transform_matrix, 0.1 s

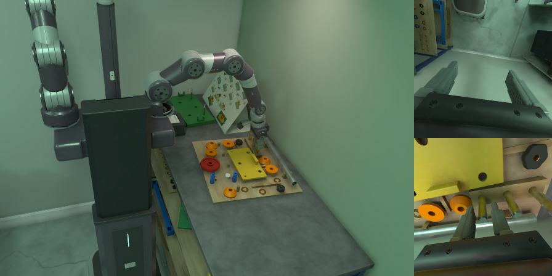R 31 -686 80, -2 -20 -98, 100 -7 0, 32. L 386 208 367, 0 0 -100, 0 100 0, 94. Base. Camera -1170 86 1082, 75 -31 -58, -33 -94 8
right matrix: 0.066 0.998 -0.015 0.031 0.978 -0.068 -0.199 -0.686 -0.200 -0.002 -0.980 0.080; gripper: 0.032
left matrix: -1.000 0.000 -0.001 0.386 0.000 1.000 0.000 0.208 0.001 0.000 -1.000 0.367; gripper: 0.094
base: 0.000 0.000 0.000

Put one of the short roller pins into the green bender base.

right matrix: 0.066 0.998 -0.015 0.031 0.978 -0.068 -0.199 -0.687 -0.199 -0.002 -0.980 0.079; gripper: 0.000
